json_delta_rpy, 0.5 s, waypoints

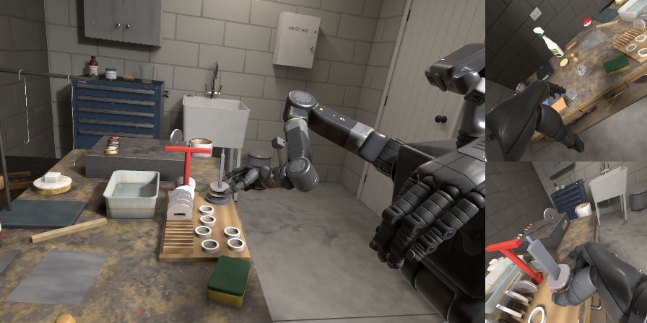R 530 -274 63, 87 -1 -49, -1 -100 1, 49, tips 15 3 125, 15 90 126, 7 44 74, -10 41 66, -22 39 59. L 381 281 238, 0 0 -100, -100 0 0, 96, tips 15 12 123, 21 -106 124, 4 -106 125, -13 -107 122, -28 -104 102. Base. Camera 657 542 411, -19 -93 -32, -98 16 12

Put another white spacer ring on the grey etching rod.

{"right": {"position": {"x": -24.3, "y": 52.4, "z": 17.3}, "rotation": {"roll": -2.2, "pitch": 10.7, "yaw": 19.0}, "thumb": {"thumb_x": 0.1, "thumb_y": 0.1, "thumb_z": 0.0}, "index": {"index_x": 0.0, "index_y": 0.2, "index_z": 0.0}, "middle": {"middle_x": 0.0, "middle_y": 0.1, "middle_z": -0.1}, "ring": {"ring_x": -0.1, "ring_y": -0.2, "ring_z": -0.3}, "little": {"little_x": 0.2, "little_y": 0.0, "little_z": 0.2}}, "left": {"position": {"x": -0.5, "y": -0.1, "z": 0.3}, "rotation": {"roll": 0.0, "pitch": -0.1, "yaw": 0.0}}, "base": {"forward": 0.0, "left": -0.1, "turn_left": 0.0}}
